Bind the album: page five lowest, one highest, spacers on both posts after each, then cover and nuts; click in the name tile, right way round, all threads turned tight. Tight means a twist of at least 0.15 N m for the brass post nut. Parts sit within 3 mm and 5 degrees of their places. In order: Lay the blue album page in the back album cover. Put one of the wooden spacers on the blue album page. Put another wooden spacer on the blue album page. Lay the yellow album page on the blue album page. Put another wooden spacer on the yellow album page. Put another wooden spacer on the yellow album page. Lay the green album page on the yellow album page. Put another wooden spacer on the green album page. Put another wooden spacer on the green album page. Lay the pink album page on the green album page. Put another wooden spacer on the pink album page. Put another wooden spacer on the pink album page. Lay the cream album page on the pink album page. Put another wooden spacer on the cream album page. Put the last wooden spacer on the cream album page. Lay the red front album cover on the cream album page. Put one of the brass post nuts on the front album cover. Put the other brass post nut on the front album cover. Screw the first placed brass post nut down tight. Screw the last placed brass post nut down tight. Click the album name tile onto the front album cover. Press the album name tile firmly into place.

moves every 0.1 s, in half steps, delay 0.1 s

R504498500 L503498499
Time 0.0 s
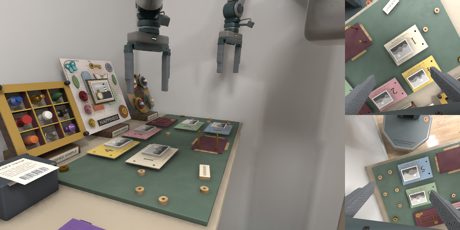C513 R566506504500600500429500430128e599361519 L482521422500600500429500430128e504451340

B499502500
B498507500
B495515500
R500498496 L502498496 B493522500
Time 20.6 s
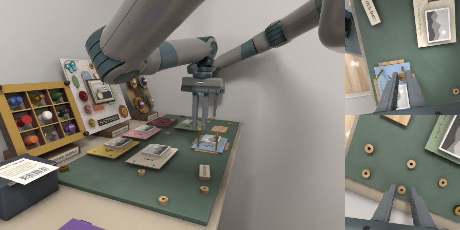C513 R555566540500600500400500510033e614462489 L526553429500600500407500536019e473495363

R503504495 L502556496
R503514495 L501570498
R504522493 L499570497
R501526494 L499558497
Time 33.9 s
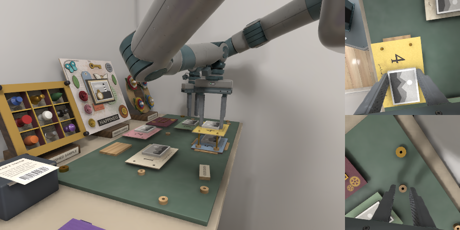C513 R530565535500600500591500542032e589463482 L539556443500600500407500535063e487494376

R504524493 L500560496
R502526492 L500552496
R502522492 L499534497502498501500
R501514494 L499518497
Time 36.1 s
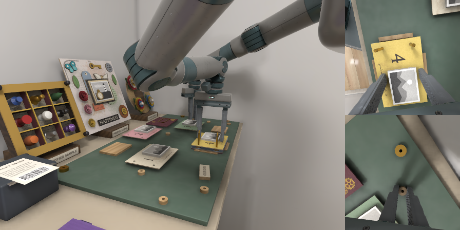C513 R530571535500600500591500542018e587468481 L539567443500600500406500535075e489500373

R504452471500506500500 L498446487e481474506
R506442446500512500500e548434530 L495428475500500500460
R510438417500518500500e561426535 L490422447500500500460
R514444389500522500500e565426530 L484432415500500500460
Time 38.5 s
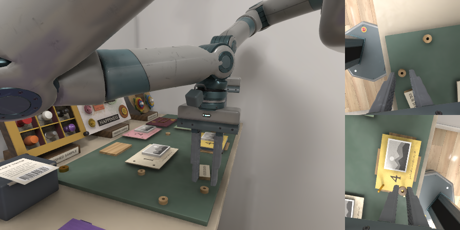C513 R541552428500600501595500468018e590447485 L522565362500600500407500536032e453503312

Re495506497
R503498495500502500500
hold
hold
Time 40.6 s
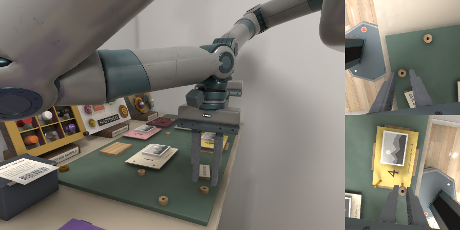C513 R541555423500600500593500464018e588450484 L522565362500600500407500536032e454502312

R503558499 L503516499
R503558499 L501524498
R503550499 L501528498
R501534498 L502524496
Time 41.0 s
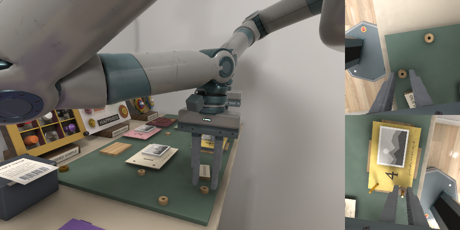C513 R541562423500600500593500465018e587456483 L522568362500600500407500536032e454503312

L501516498
R501508498
hold
L503500499
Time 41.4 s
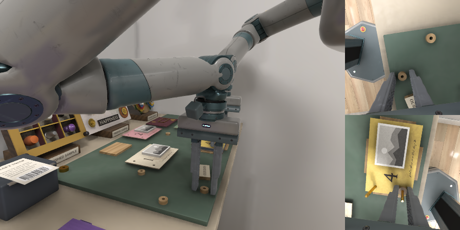C513 R541567423500600500593500464018e587460483 L522571362500600500407500536032e455504311

R503498499500500500511 L503500499500500500482
hold
hold
R501498498
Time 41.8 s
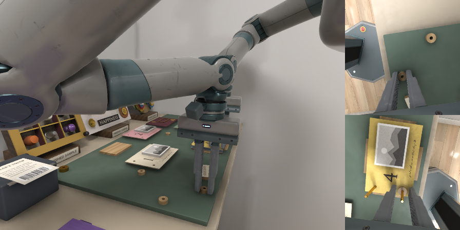C513 R541567423500600500593500464029e587460483 L522571362500600500407500536018e455504311

L501500498500500500495
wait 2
R501484498 L503484499
R501466498 L503468504
R501432498 L503444529
R502408505e507430513 L504428556e493470578
R495414536e523424517 L507426590e498466606
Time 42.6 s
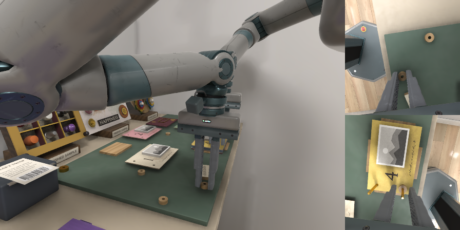C513 R541562423500600500593500464029e588457483 L522567363500600500407500536018e454503313

R486440572500500500540e541432522 L509434614
R477472606500500500540 L512448631
R472496628500500500540 L511458640
R470510636500500500513 L511466644
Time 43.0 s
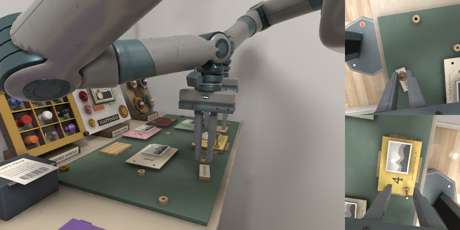C513 R539552432500600500593500465065e592446486 L523557379500600500407500536018e455499330

R470516641 L511472644
R469518640 L511480644
R468520641e516502504 L510484643
R468522641 L509490641
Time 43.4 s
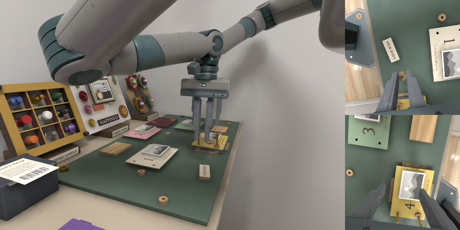C513 R534554454500600499594500465078e600445488 L524553402500600499407500535018e461495348

R468522641 L509496632
R469522640 L507500606
R469522638 L505504575
R468522632e473534490 L501502541
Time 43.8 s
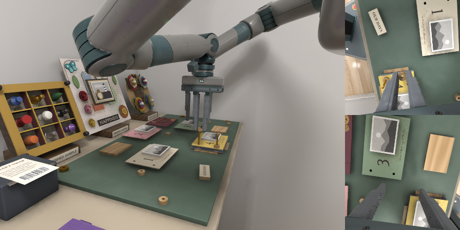C513 R529558477500600499594499465078e601447488 L526552424500600499407501536018e468491362

R470522624e468536488 L500500518
R477520599e464532487
R483516570
R490510540 L501500498500498500500
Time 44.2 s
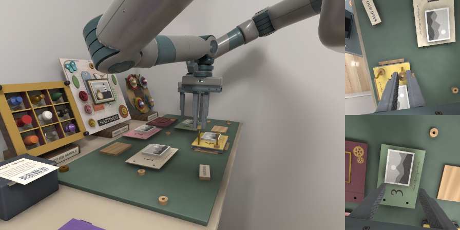C513 R524562497500600499593499464078e598452487 L526552429500600500407500535018e471490365

hold
hold
hold
hold
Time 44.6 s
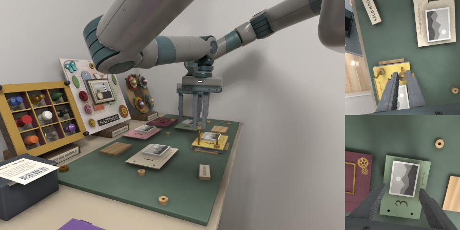C513 R523563503500600500593500464078e596453486 L526552429500600500406500535018e471490365

hold
hold
R500496496 L500498496
R498496495 L498496495
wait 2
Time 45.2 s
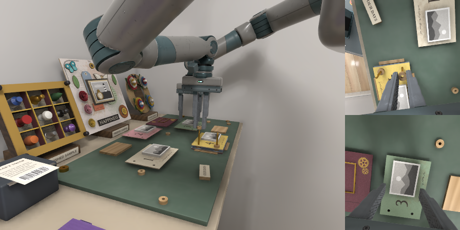C513 R523563502500600500594500465078e596453486 L526552429500600500406500535018e471490365

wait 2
L499500497
L500502496
L500506496
L500510496
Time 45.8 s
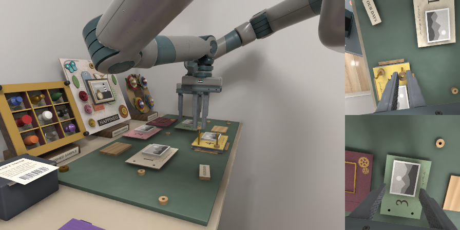C513 R523563502500600500594500465078e596453486 L526552429500600500406500535018e471490365

L500520496
L499530497
R500504496 L499546497
R501514494 L501558498
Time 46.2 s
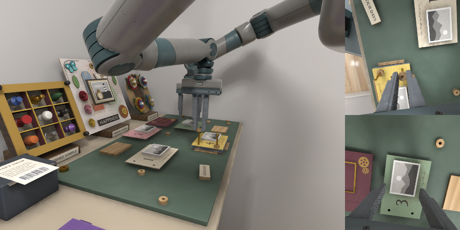C513 R523563502500600500594500465078e596453486 L526554429500600500406500535018e471492364

R501522494 L501558498
R500524496 L501550498
R500520496 L502532496
R502514496 L500518496
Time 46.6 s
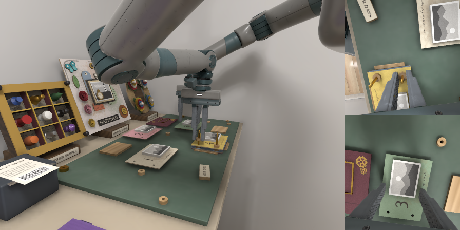C513 R523566502500600500594500465078e595455486 L526564429500600500406500535018e473496363

hold
hold
hold
R499498497500500500482 L501498498500500500511
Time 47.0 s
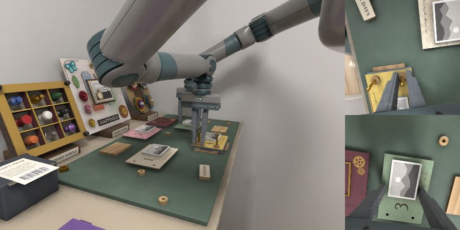C513 R523568502500600500594500465078e595457486 L526566429500600500406500535018e473497362

hold
hold
L499498497
hold
R501496498500500500495
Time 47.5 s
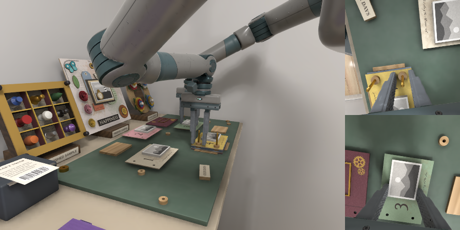C513 R523569502500600500593500465063e595457486 L526567429500600500406500535029e474497362

hold
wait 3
R502496496
hold
hold
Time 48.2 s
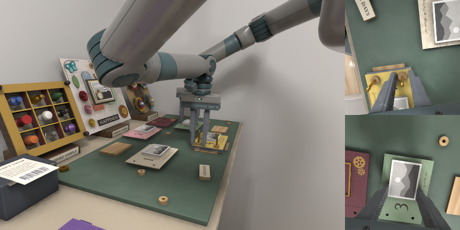C513 R523568502500600500593500464063e595457486 L526567429500600500406500535029e473497362

hold
R500486496 L498490490
R502470492 L495482479
R507448474 L483478448
R513434450e521450511 L470482416500500500503
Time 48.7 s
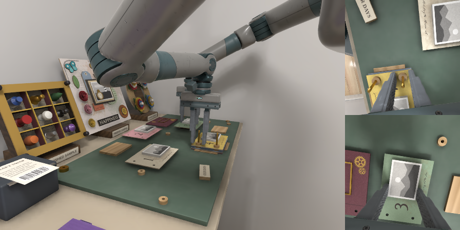C513 R523566502500600500593500465063e595456486 L525565427500600500406500535029e473497361

R521432418 L461486386
R529438395 L456490370e430498401
R535452380 L454494365
R536460374 L454496362
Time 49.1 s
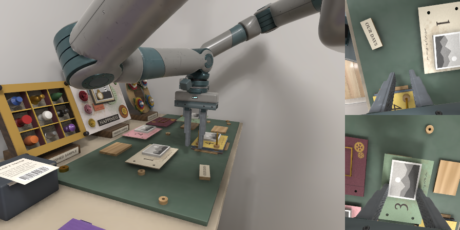C513 R526556490499600500593501465063e600448488 L519563411500600501406500535032e464497350

R537470370e510476503 L454498362
R538476369e502480501 L452498361
R539484367e494488499 L453500359
R538488366e486496497 L453502359
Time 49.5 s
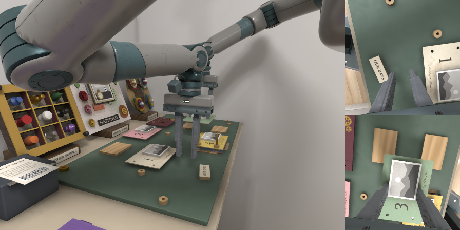C513 R532552470500600500593501464063e604443489 L512563389500600501406500535032e454496331

R537492370498498499500e478500495 L453502359
R534496382e476510494 L454504362
R528500406e474512493 L456506366
R521504432 L459508376
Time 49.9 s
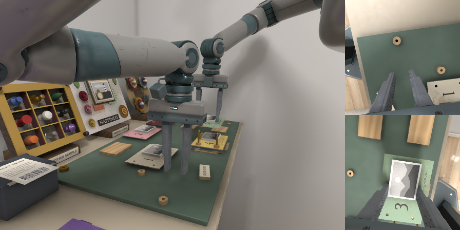C513 R537551452500600500594501465063e601442489 L505563370500600500406500535032e447493308

R514502462 L467508401
R508502481 L477508429
L486504458
L495502479
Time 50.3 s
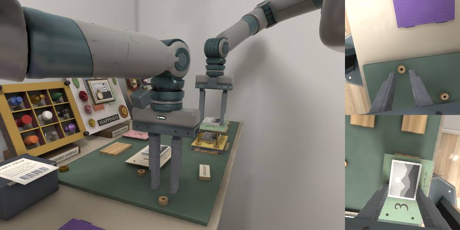C513 R539551444500600500594500465063e599443488 L499565353500600500406500535032e445489288

hold
hold
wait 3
L504498502
R503500499
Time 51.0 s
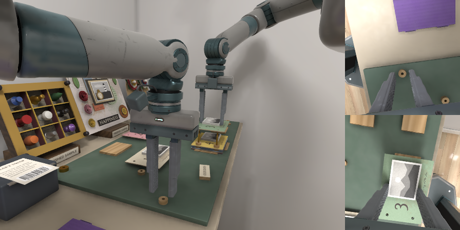C513 R539552443500600500594500465063e599444488 L498565350500600500406500535032e445488285

L504498502
hold
hold
R503498499
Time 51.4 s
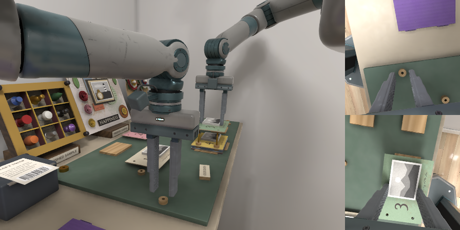C513 R539552443500600500594500465063e599444488 L498565351500600500406500535032e445488286

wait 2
R500498496
R498500492
hold
R499502493
R502504496
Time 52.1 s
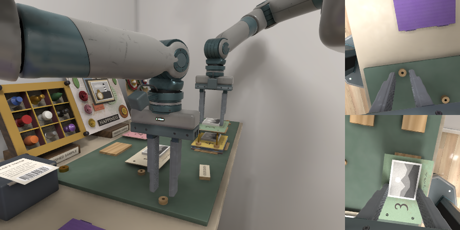C513 R539552443500600500594500465063e599444488 L498565351500600500406500535032e445488286

R502510496
R503518499
R503526499 L503500499
R503538499 L501508498
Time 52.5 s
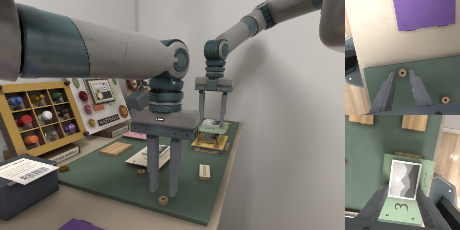C513 R539553442500600500594500465063e598445488 L498565351500600500406500535032e445488286

R500548500 L502516496
R501548498 L502524496
R501542498 L501528498
R503528499502500501500 L502524501
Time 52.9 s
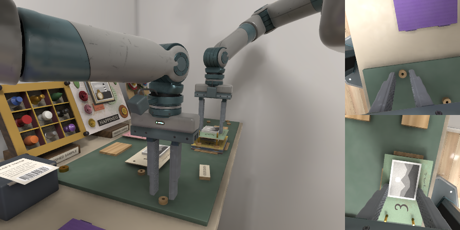C513 R539560442500600499594500465063e597450487 L499567350500600500406500535032e445489286

R503516499 L502516501
L503508499
hold
hold
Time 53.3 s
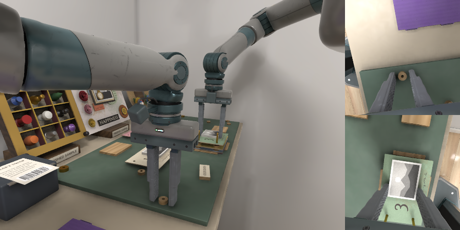C513 R539564442500600501594500465063e596453487 L498571351500600500406500535032e446490285

R503502499497500501512 L501500498500502500482
hold
hold
R503498499500500500500 L503498499
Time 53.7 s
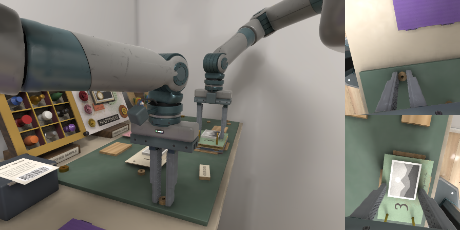C513 R539564442500600500594500465075e596453487 L498571350500600500406500535019e446490285

hold
L503498499502500501494
R501498498
hold
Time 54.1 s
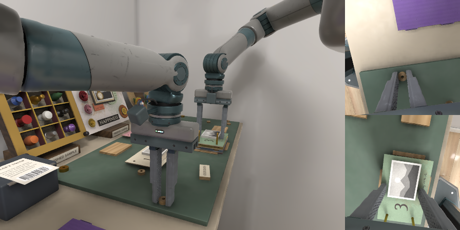C513 R539564442500600500594500465075e596453487 L498571350500600500407500536019e446490285

hold
R502488505 L502484501
R503478515500498500500 L505466507
R509472548500494500500e528468511 L513444532
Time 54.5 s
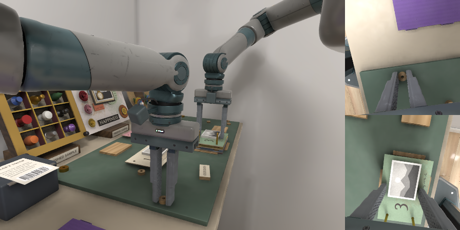C513 R539564443500600500594500465075e596453487 L499571350500600500407500536019e446490285

R515474583500486500460e544460515 L524430561
R520482615500480500460 L535430596e492498630
R521490634500476500460 L544438617
R522496641499474502487 L549450633
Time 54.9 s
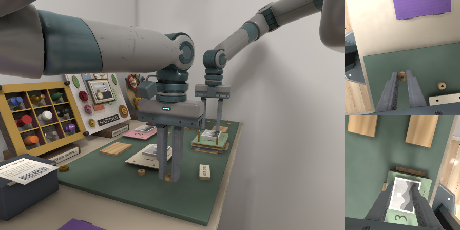C513 R541560455500600500596500472035e602447489 L502560360500600501406500535019e445490295

R523500644500474500500 L552460637
R523504644502474501500 L553468639
R524504642502472501500 L553474639
R523506644502472501500e530506503 L552480641
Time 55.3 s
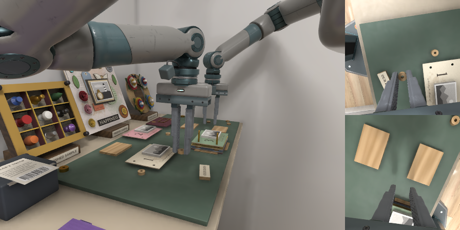C513 R544560479500600499599500486033e612445490 L510554382500600500406500535019e448491321

R523508644502472501500e515510501 L552484641
R521510643502472501500 L553486642
R520512640502472501500 L553490639
R521512636502474501500 L549494637
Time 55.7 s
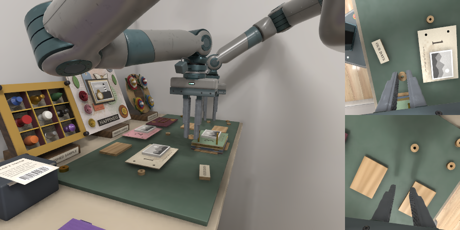C513 R547562501500600499600500501033e617446491 L518552405500600499407500536019e456491343

R519512626502476501500 L547496629
R516512602502480501500 L537500604
R511510572502486501500 L528502574
R506504540 L517502541
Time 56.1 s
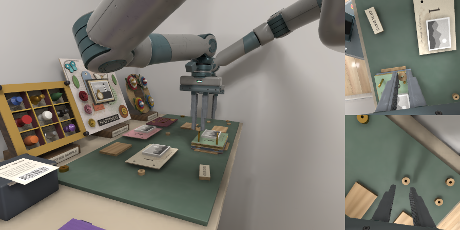C513 R550565521500600499599500514033e616451490 L525552425500600499407500536019e467490361

R503500515503496499500 L507500517
L503500504500498500500
hold
hold
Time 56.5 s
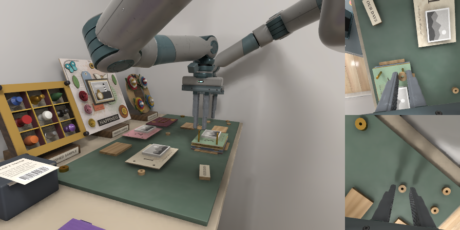C513 R551565525500600500599500516033e615453490 L526552429500600500406500535019e470489365

L499498497500500500500
L499498497
hold
R497496496
hold
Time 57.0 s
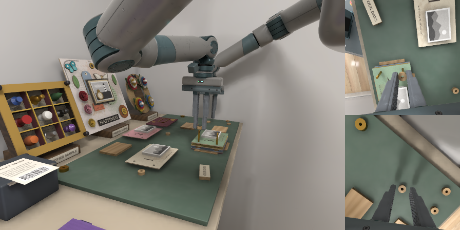C513 R551566525500600500599500516033e615453490 L526552429500600500406500535019e471490365

R498496495
R500496496
hold
hold
hold
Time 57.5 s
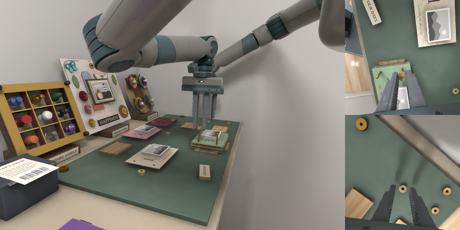C513 R550565525500600500599500516033e615453490 L526552429500600500406500535019e471490365

L499500497
L499504497
L499510497
L499518497
R500498496 L500524496
R501506494e488504498 L502536496
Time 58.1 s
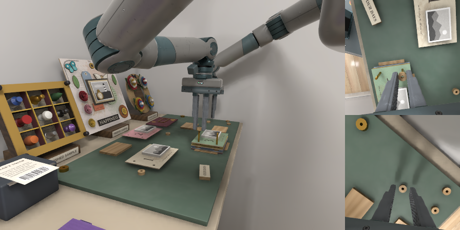C513 R550565525500600500599500516033e615453490 L526553429500600500406500535019e471490365

R502516492 L502544496
R503524495 L501546498
R503526495 L499540497
R502522496 L499526497
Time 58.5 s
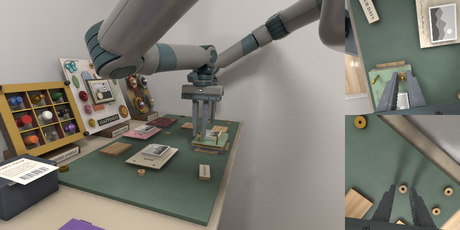C513 R550568524500600500599500517033e614454490 L526560429500600500406500535019e472493363

R502514496 L499514497
hold
R499502497
hold
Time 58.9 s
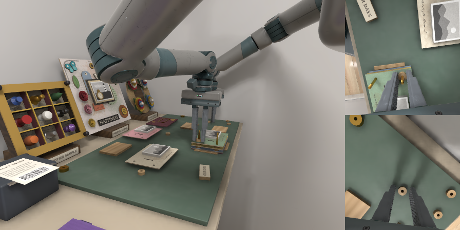C513 R551571524500600500599500516033e613456490 L526564429500600500406500535019e473495363

R499498497500500500482 L502498496500500500510
hold
hold
hold
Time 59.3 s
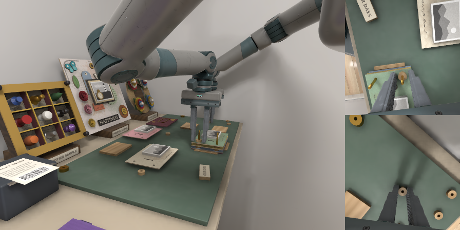C513 R550571524500600500599500517019e613456489 L526564429500600500406500535029e473495363

R502496496500500500494 L499498497
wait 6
L498498495
hold
hold
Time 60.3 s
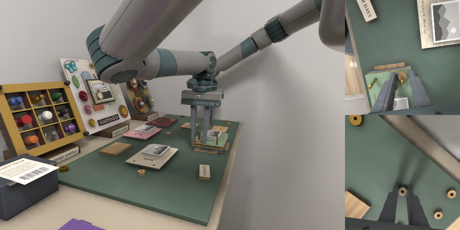C513 R551571524500600500599500517019e613456489 L526564429500600500406500535029e473495363

L499498497
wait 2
R500484496 L501484498
R498468490 L499468497
R496448466502504501500 L499436497e486466513
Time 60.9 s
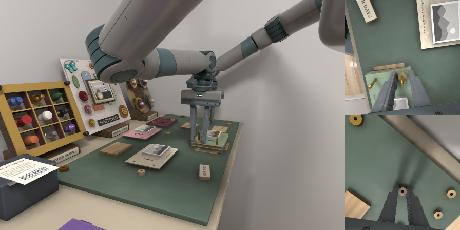C513 R551571524500600500599500517019e614456490 L526564429500600500406500535029e472495362

R494434435500510500500 L496414500e482454517
R494434401500514500500e523442508 L469424520e480450516
R490442379498518499500 L436452543500500500540
R491454364498520499500 L408486562500500500540
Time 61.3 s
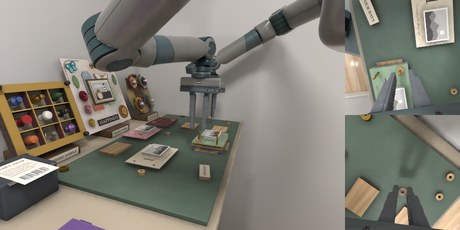C513 R550561514499600501599500511019e618449491 L523552430500600500406500535031e470489364

R488464357498522499500 L391506573500500500532
R487470355498522499500e493470501 L386518577
R488474353498522499500 L385522579
R489478351498522499500 L386524577
